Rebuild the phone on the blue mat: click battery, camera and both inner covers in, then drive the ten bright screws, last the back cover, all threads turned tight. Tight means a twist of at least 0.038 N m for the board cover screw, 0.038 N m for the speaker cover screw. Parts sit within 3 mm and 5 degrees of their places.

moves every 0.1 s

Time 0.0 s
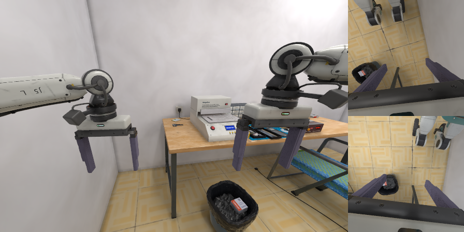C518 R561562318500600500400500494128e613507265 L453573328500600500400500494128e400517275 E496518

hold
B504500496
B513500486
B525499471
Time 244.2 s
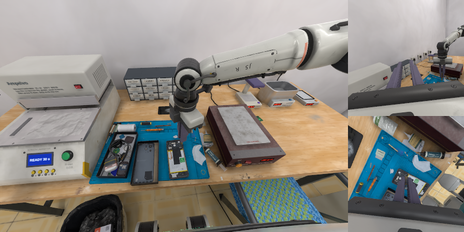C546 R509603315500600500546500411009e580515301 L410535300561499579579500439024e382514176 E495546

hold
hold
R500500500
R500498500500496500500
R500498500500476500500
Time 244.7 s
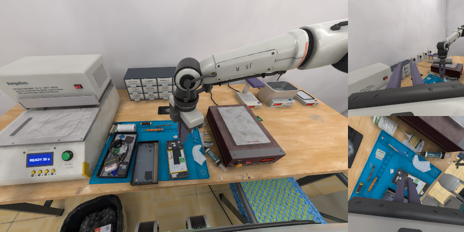C546 R509603315500600500548500412009e580514301 L410535300561499579579500439024e382514176 E495546

R500499500500454500500
R500500500500444500500
R500500500500442500500
R500500500500442500500e501507502
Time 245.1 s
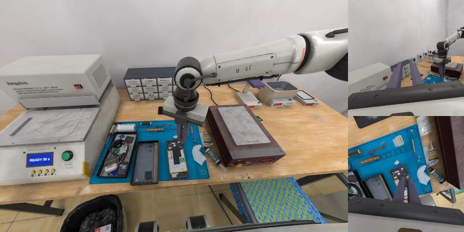C546 R509603315500600500592500461009e581519302 L410535300561499579579500439024e382514176 E495546

R500500501500441500500
R501501501500441500500
R500501500500442500500
R500500500500442500500e501505501
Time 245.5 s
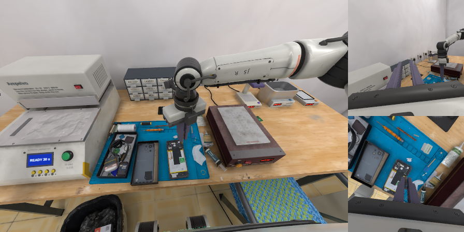C546 R509603315500600500583500556009e582522303 L410535300561499579579500439024e382514176 E495546

R500499500500442500500
R500500500500442500500
R500501500500441500500
R500500501500441500500e502503500
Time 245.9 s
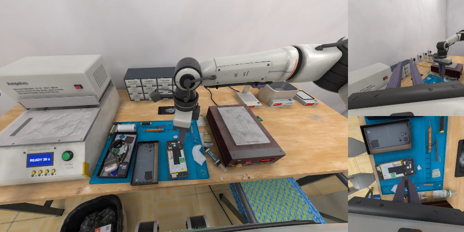C546 R509603315500600500519500598009e582525303 L410535300561499579579500439024e382514176 E495546

R500500501500442500500
R500500500500442500500
R500500500500442500500
R500500500500441500500
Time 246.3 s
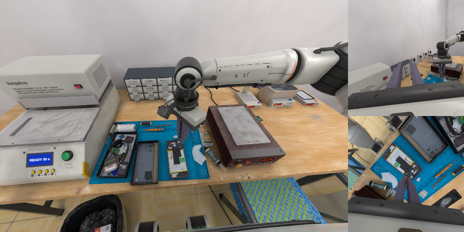C546 R509603315500600500428500569009e583527304 L410534300561499579579500439024e382514176 E495546

R500500500500441500500e499504501
R500500500500442500500
R500500500500442499500
R500500500500441499500
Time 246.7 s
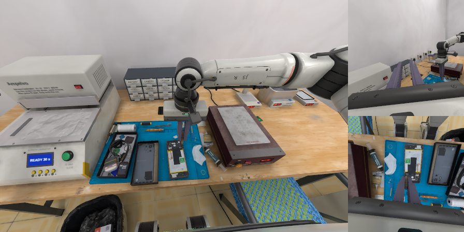C546 R509603315500600500400500498009e583530304 L410535300561499579579500439024e382514176 E495546

R499500500500445500500e500500500
R500502500500467500500
R500503499500493500500
R500502499500523500500
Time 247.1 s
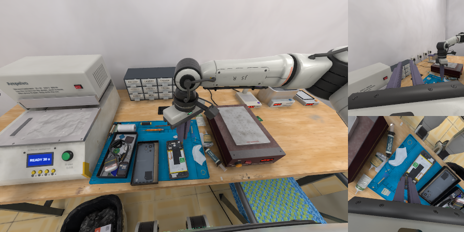C546 R509603315500600500419500441009e583530304 L410535300561499579579500439024e382514176 E495546

R500502499500546500500
R500502500500557500500
R501502500500559500500
R501502500500560500500
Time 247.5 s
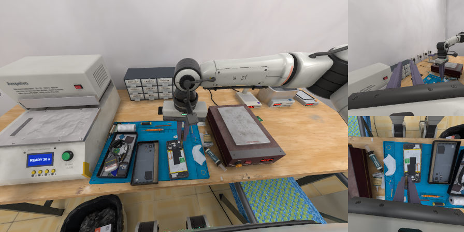C546 R509603315500600500400500504009e583529304 L410535300561499579579500439024e382514176 E495546

R501502500500560500500e501495499
R501502500500560500500
R501502499500560500500
R500502499500559500500e500494499
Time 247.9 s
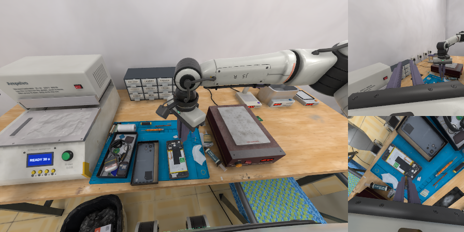C546 R509603315501600500450500586009e583527304 L410535300561499579579500439024e382514176 E495546

R500502500500559501500
R500502500500560500500
R501502499499560500500
R500502499500560500500e500493499
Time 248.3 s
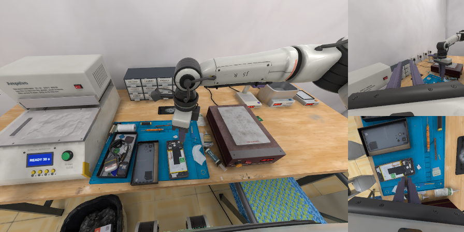C546 R509603315500600500535500594009e582525303 L410535300561499579579500439024e382514176 E495546

R500502499500560500500
R500502499500559500500
R500502500500559500500
R500502500500559500500e499491498
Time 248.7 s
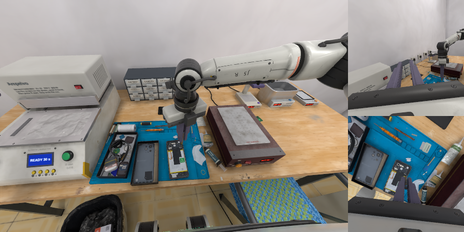C546 R509604315500600500595500531009e582522303 L410535300561499579579500439024e382515176 E495546

R500502500500559500500
R500502499500560500500
R500502499499560500500
R500502499499559500500
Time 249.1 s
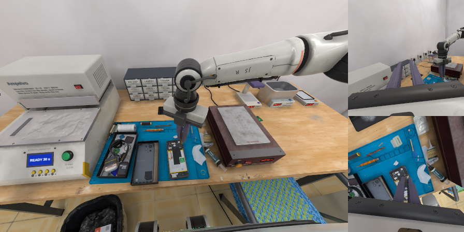C546 R509603315500600500584500446009e581519302 L410535300561499579579500439024e382514176 E495546

R500502500500555500500e496490498
R501502500500535500500
hold
hold
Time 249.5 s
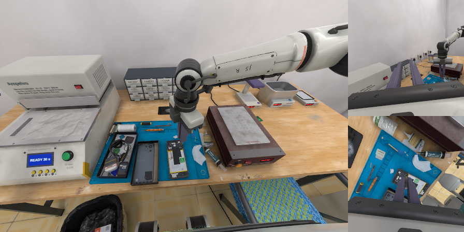C546 R509604315499600500545501411009e581516302 L410535300561499579579500439024e382514176 E495546

hold
R500500500
R500499500500497499500
R500498500500476499500
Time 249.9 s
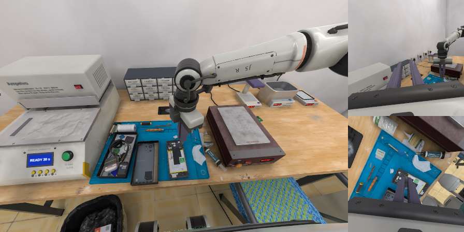C546 R509603315500600500547500412009e580516301 L410535300561499579579500439024e382514176 E495546

R500499500500453500500
R500500500500444500500
R501500500500442500500
R500500500500442500500
